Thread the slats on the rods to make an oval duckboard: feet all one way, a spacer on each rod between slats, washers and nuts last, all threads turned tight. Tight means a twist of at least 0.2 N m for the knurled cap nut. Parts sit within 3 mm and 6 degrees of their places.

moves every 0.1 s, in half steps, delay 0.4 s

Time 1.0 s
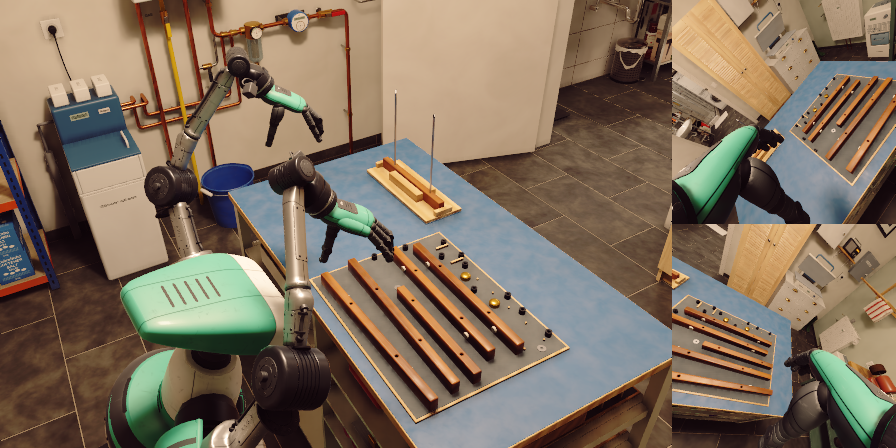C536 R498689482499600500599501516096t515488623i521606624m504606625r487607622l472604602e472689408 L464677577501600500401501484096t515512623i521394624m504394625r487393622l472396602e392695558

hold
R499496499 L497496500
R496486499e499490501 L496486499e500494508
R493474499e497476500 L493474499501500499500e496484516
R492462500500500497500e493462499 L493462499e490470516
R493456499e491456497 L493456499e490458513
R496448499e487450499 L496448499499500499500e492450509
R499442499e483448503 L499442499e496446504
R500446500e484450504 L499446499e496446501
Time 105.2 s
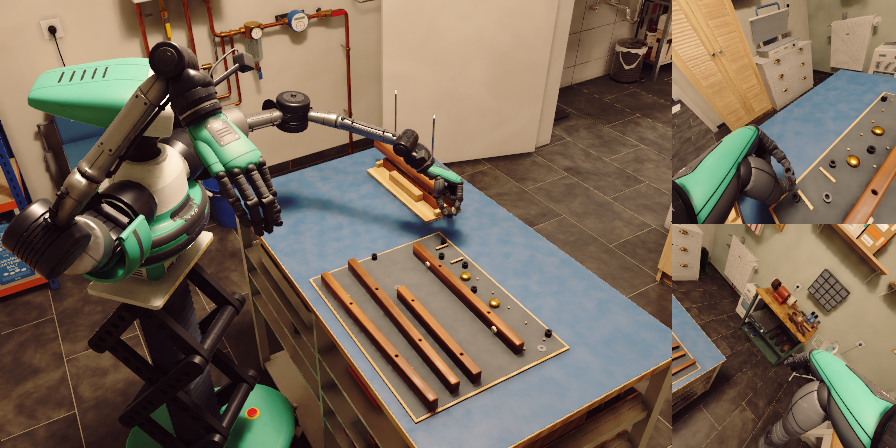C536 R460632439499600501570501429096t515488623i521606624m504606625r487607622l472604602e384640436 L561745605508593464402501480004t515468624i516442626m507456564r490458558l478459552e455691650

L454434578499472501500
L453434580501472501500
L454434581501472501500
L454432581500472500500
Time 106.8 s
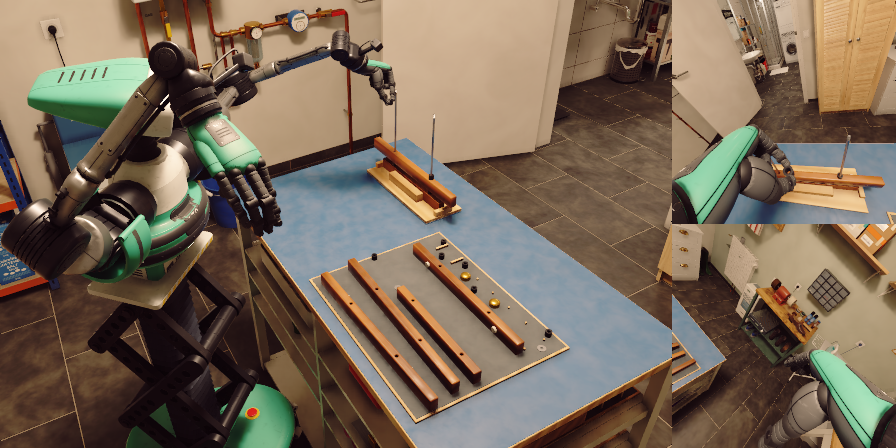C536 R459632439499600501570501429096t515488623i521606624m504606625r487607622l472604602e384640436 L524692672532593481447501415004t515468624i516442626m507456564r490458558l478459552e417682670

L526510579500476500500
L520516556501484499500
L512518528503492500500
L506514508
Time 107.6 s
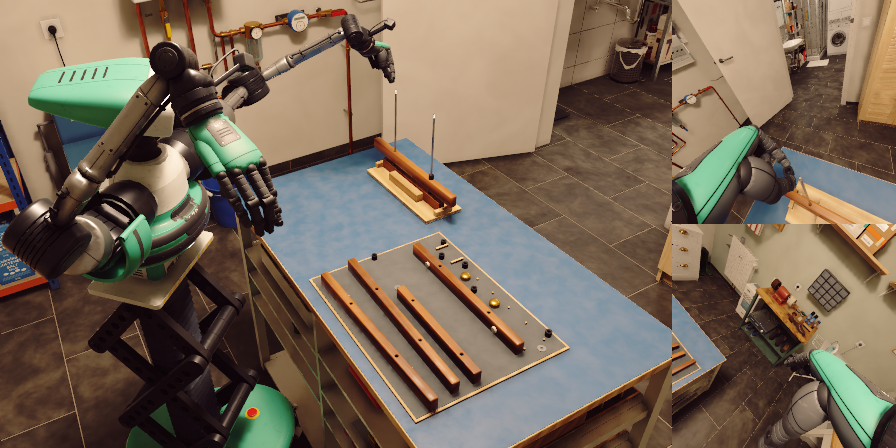C536 R460632439499600501570501429096t515488623i521606624m504606625r487607622l472604602e384640436 L528692699535593490472500404004t515468624i516442626m507456564r490458558l478459552e426681668

hold
hold
hold
hold
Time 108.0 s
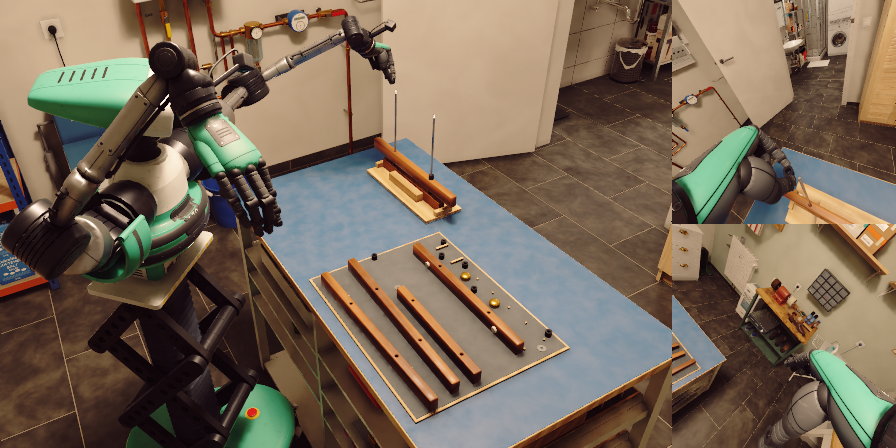C536 R459632439499600501570501429096t515488623i521606624m504606625r487607622l472604602e384640436 L529693699535593490472501404004t515468624i516442626m507456564r490458558l478459552e426681668

L499500499
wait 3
L499504501
L499508504499498499500
L499512504
L499510504
L499506501
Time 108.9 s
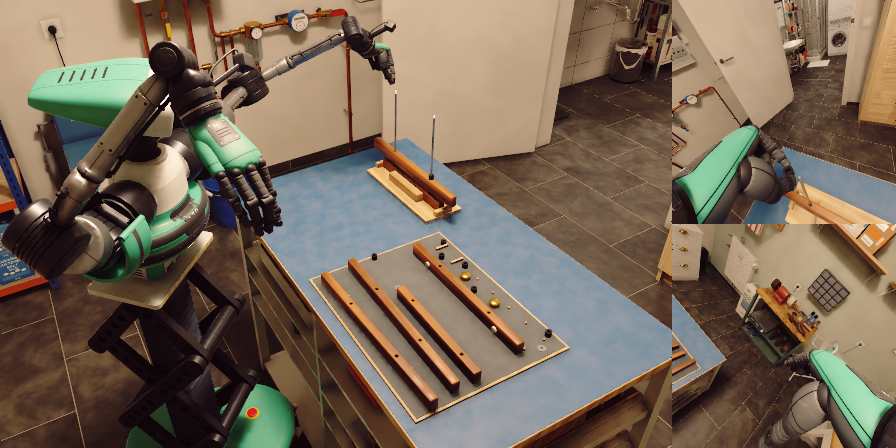C536 R459632439499600501570501429096t515488623i521606624m504606625r487607622l472604602e384640436 L528693699535593490472501404004t515468625i516442626m507456564r490458558l478459552e426681668

L499502501
hold
hold
L503500494
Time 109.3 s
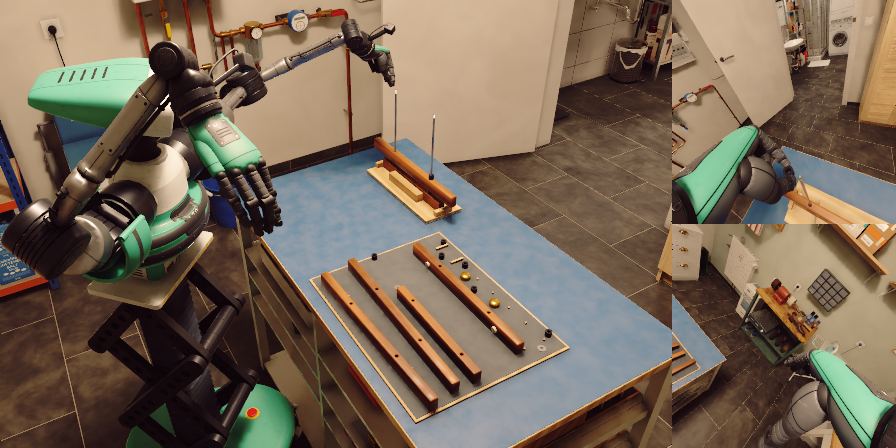C536 R459632439499600501570501429096t515488623i521606624m504606625r487607622l472604602e384640436 L528695699536593490473500404004t515468625i516442626m507456564r490458558l478459552e425681668

L508500489
L513502484
L514506486
L508510491
L503514500
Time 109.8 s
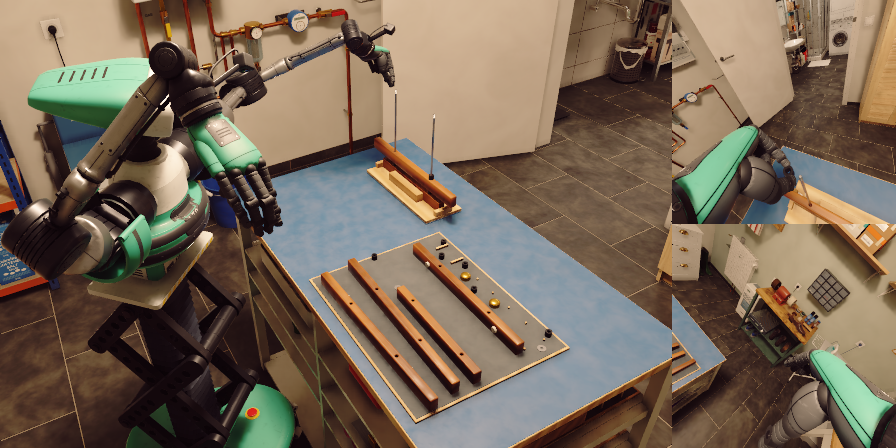C536 R459632439499600501570501429096t515488623i521606624m504606625r487607622l472604602e384640436 L528695699536593490473500404004t515468625i516442626m507456564r490458558l478459552e425681668

L500522503
L500534503
L500562500
L500592500499502501500
